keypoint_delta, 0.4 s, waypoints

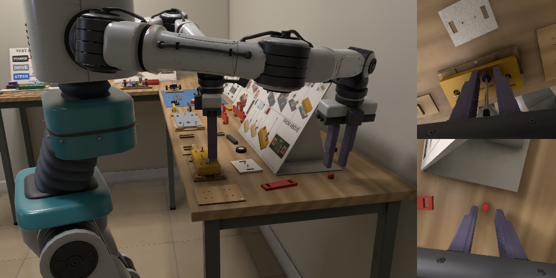R 316 350 903, -5 98 20, 97 0 23, 30. L 5 346 976, 0 100 0, -1 0 -100, 24. Base. Camera 401, -1 30 95, 100 2 0

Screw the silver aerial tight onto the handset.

R500500500 L501500499530500519469500482
